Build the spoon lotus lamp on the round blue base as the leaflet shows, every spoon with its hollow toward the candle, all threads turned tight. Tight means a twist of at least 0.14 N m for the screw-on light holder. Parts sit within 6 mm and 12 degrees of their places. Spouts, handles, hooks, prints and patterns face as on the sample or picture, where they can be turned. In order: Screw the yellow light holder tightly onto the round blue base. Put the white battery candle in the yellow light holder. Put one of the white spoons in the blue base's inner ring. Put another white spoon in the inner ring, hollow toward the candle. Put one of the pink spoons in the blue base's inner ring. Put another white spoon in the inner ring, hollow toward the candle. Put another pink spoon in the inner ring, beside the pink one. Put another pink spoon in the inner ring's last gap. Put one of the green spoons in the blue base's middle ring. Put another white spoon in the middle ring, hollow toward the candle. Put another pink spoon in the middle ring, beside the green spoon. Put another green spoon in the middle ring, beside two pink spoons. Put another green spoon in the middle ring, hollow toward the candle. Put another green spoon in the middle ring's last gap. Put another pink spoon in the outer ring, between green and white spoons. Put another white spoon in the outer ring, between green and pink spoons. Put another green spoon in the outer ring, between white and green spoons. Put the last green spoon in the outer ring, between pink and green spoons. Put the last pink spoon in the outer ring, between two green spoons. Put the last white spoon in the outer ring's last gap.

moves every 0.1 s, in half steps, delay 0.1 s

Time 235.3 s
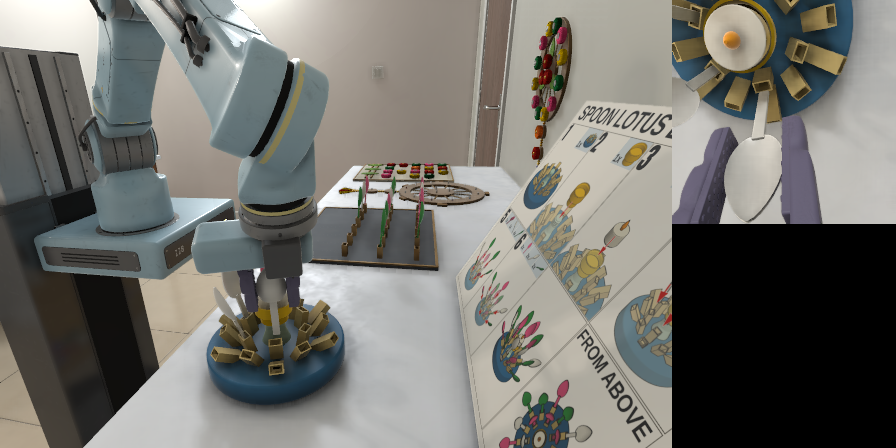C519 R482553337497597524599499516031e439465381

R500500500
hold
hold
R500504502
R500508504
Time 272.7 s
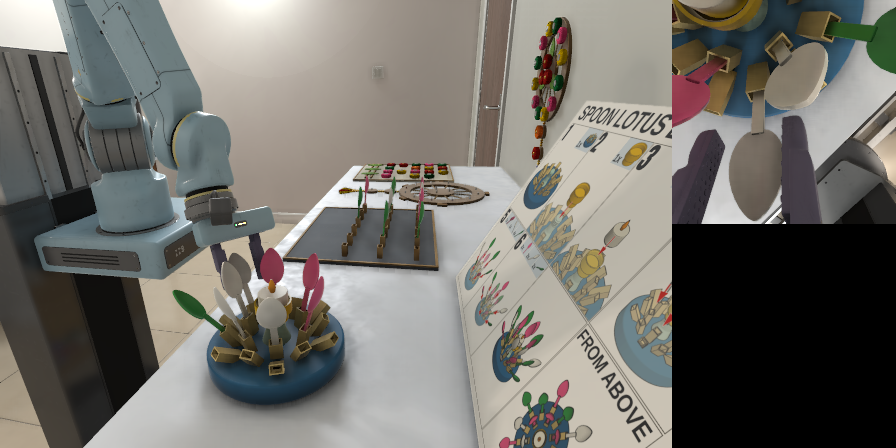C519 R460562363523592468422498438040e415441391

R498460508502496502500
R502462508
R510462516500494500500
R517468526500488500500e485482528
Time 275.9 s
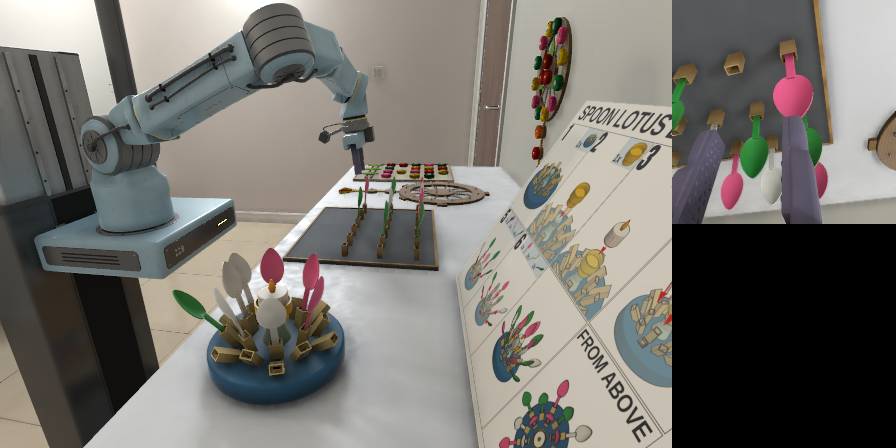C519 R513549492512599497522501598040e476483419

R506512510
R502506502500500498500
hold
hold
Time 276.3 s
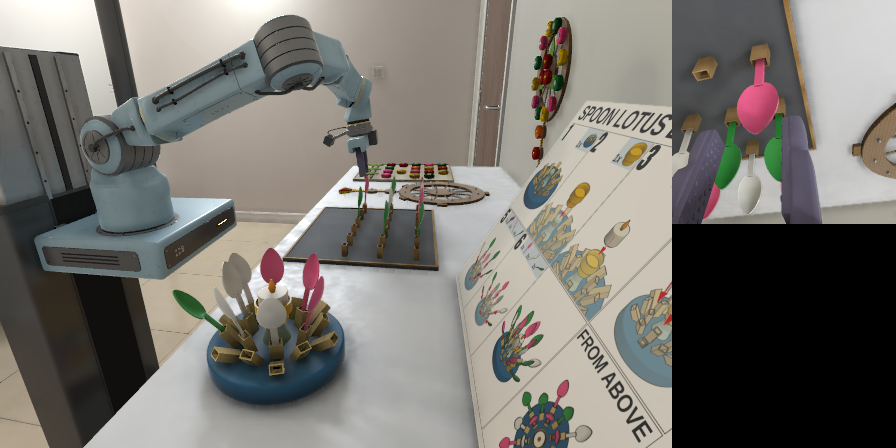C519 R515552496513599497521500598040e478485423

R502510500
R502524500502502502500
R506548498
R508564496e516548496
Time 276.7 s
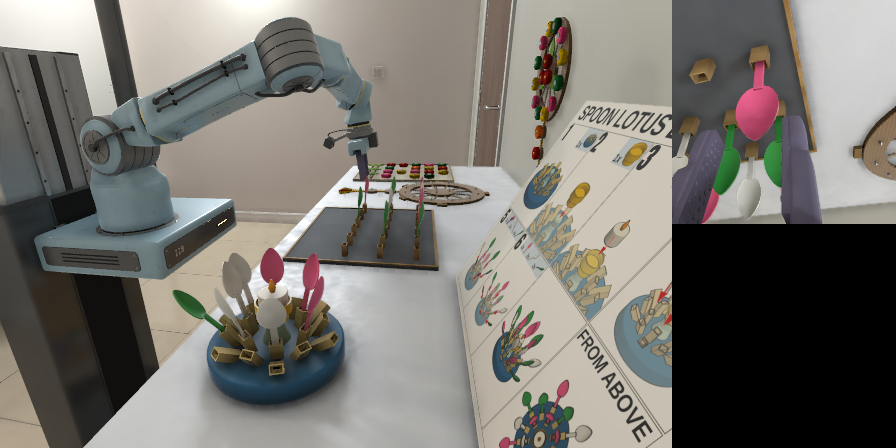C519 R515554496513599497521500598040e478487423

R506556496e514544498
R504534496500500500491e506526496
R500514496e502510496
R500504496e500504494
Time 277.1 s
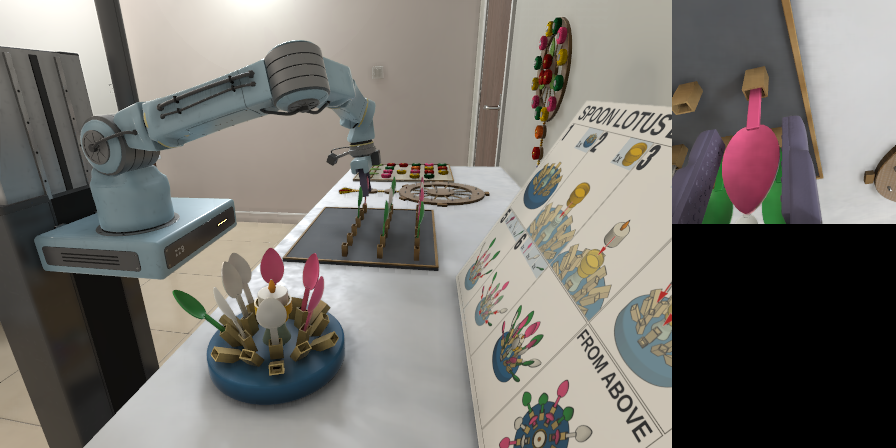C519 R516566495512599497522500598032e481495422

R500500496
R500500498
hold
hold
R500484500
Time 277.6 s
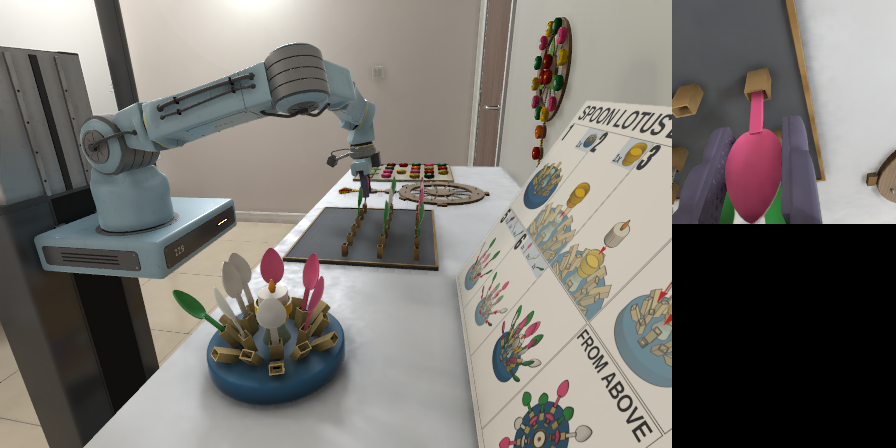C519 R516566494513599498522500598031e481496422

R502468498
R502450492
R499438480500502500500
R489428452500504500500e467450455
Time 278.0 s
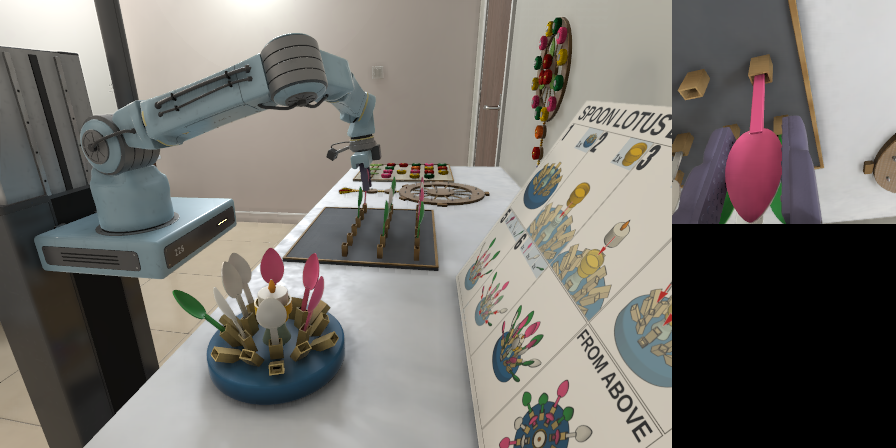C519 R517560494513599497521500598031e479491421

R480424423500506502500e456448433
R476428403502514504500e444444421
R475436395502522506500e436444420
R475450387504530510500e434456422
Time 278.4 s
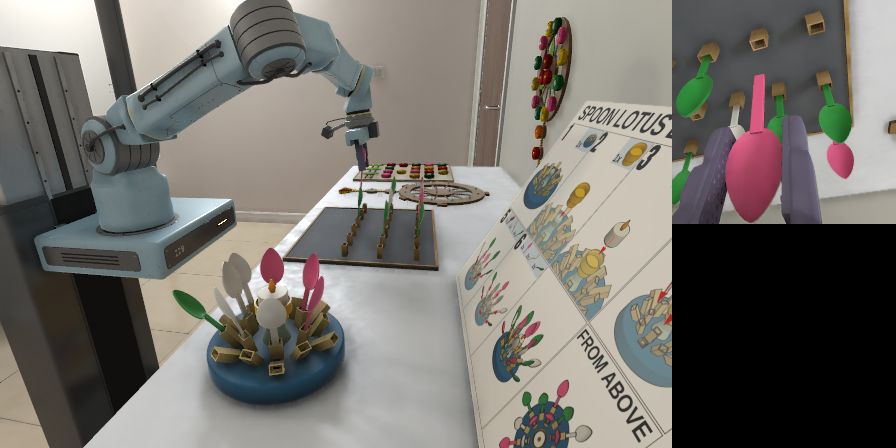C519 R513544479511599497528499596031e470479409

R477464383504536512500e430464422
R475474377506540512500e428472422
R475482377508540512500e426480424
R475488377508540510500e424486430
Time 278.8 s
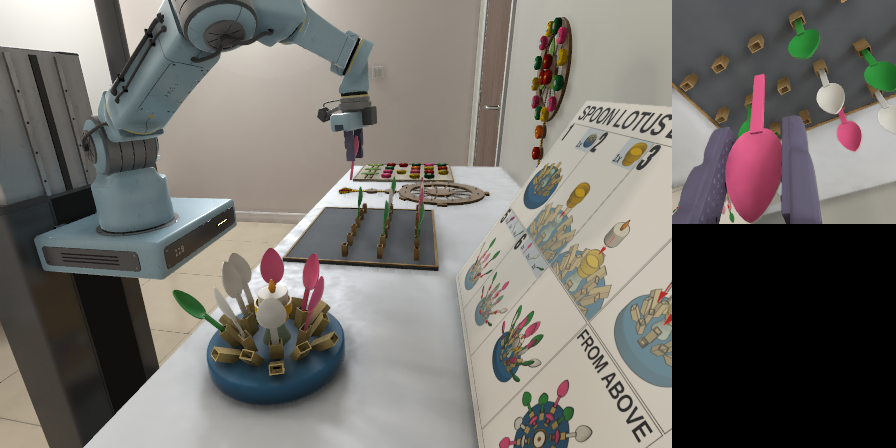C519 R507535451502600499554499584031e451470388

R473490377508540510500e424490434
R473492377508540510500e424496438
R473494377510542508500e423500442
R471498379510540508500e425502448
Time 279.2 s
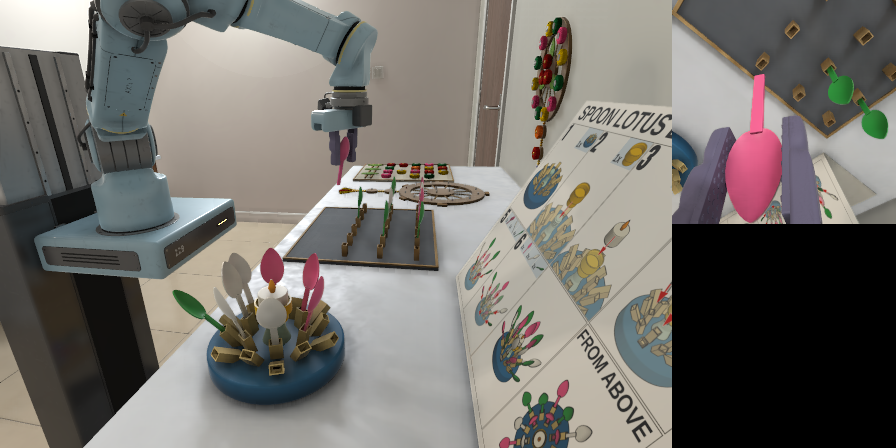C519 R502533427497600505574499567031e438469377

R469500377510540508500e425504452
R469502379510540506500e427510456
R469502383510538504500e431512460
R467502381512538504500e433514464
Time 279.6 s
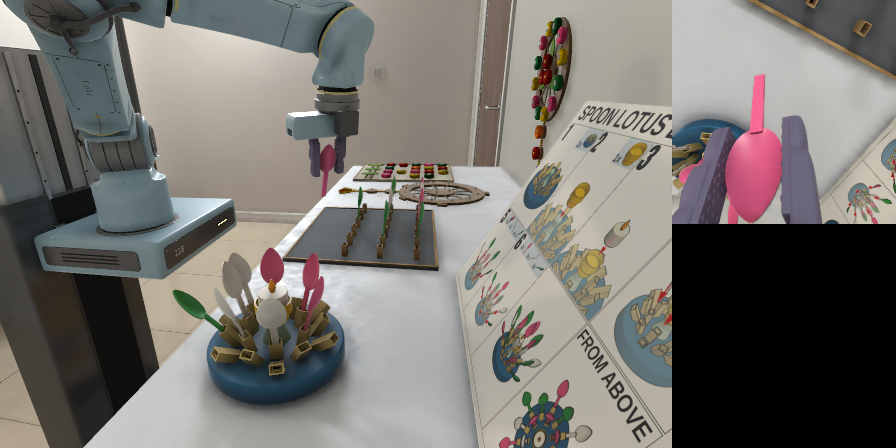C519 R495532401494599514591499541031e422470367

R467504381512538504500e437516468
R465506379512540502500e439518472
R463506383512540500500e443524473
R463508383512540500500e445546465
